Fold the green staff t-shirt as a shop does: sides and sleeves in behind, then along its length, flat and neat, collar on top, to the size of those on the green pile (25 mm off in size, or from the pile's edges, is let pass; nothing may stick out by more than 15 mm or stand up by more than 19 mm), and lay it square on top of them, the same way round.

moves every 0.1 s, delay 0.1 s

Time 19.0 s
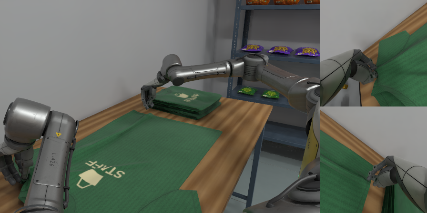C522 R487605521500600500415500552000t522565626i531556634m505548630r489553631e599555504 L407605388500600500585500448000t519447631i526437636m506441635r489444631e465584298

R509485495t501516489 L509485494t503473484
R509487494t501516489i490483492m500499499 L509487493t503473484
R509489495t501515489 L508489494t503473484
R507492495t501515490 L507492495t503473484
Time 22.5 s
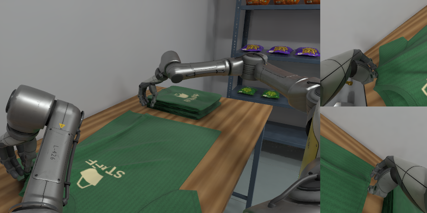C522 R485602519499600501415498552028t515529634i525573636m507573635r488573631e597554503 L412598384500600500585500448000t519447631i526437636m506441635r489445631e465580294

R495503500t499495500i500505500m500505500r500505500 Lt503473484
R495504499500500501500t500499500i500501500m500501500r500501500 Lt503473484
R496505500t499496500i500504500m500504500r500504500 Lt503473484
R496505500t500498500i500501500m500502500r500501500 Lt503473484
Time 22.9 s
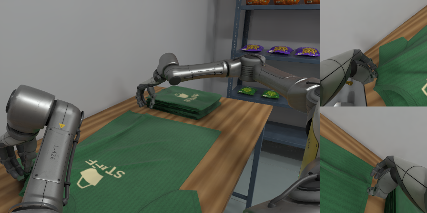C522 R482604519498600501414498552035t514525634i525576636m507576636r488577631e595556503 L412598384500600500585500448000t519447631i526437636m506441635r489445631e465580294

R496506500501500501500t499495500i500505500m500505500r500505500 Lt503473484
R497507499t500499500i500501500m500501500r500501500 Lt503473484
R499507500t499496500i500504500m500504500r500504500 Lt503473484
R500507500t500498500i500501500m500501500r500501500 Lt503473484
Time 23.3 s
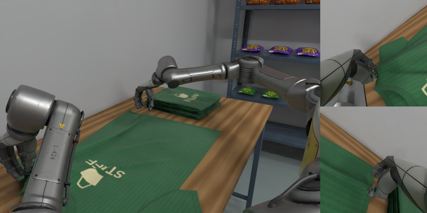C522 R480607519497600502415497552042t514522634i525580636m507580636r488581631e594558503 L412598384500600500585500448000t519447631i526437636m506441635r489445631e465580294

R500509499t499495500i500505500m500505500r500505500 Lt503473484
R501511499t500499500i500501500m500501500r500501500 Lt503473484
R501513500t499496500i500504500m500504500r500504500 Lt503473484
R501513500t499494500i500506500m500506500r500506500e496504499 Lt503473484
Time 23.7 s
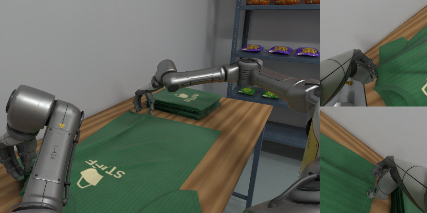C522 R480611519497600502415497552049t513518634i525583636m507584636r488584631e594560503 L412598384500600500585500448000t519447631i526437636m506441635r489445631e465580294

R501511499t499491500i500509500m500509500r500510500e496503499 Lt503473484
R501508499t499491500i500509500m500509500r500510500e498505500 Lt503473484
R501506499i500506500 Lt503473484
R501504499t499496500 Lt503473484
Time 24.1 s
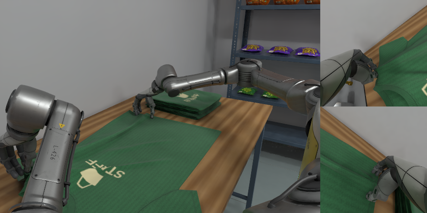C522 R480616519497600502415497552066t512510634i525592636m507593636r488594632e594562503 L411598384500600500585500448000t519447631i526437636m506441635r489445631e465580294

Lt503473484
Rt499496500 Lt503473484
Lt503473484
Rt499496499 Lt503473484
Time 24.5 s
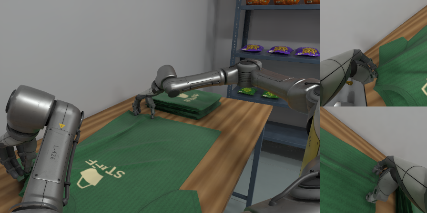C522 R480616519497600502414497552071t512508634i525595636m507595636r488597631e593562503 L412598384500600500585500448000t519447631i526437636m506441635r489445631e465580294

Lt503473484
Rt499496499 Lt503473484
Lt503473484
Rt500500501i500499500m500498500r500498500 Lt503473484
Rt500506501m500499500r500495500 Lt503473484
